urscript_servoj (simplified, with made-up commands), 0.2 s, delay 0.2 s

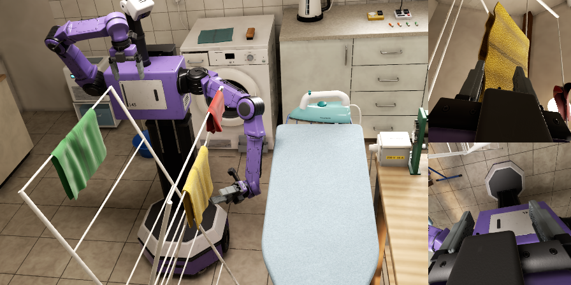R joints 157 13 81 88 18 -124 119, 283 30 1279, 0 0 -100, 0 -100 0, 94. L joints 82 60 29 80 124 -114 -10, 518 383 872, 76 -50 41, 3 67 74, 50. Torso joints 726. Camera 1804 747 2028, -80 -22 -56, -18 98 -12
right: servoj([2.7339, 0.2234, 1.4097, 1.5355, 0.3064, -2.1604, 2.0702])
right: rq_move(0)
left: servoj([1.4245, 1.0428, 0.5053, 1.3952, 2.1579, -1.9941, -0.1698])
left: rq_move(119)
set_torso([0.726])

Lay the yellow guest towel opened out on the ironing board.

right: servoj([2.7333, 0.2243, 1.4094, 1.5360, 0.3060, -2.1605, 2.0698])
left: servoj([1.4301, 1.0195, 0.5076, 1.3919, 2.1628, -1.9713, -0.1876])
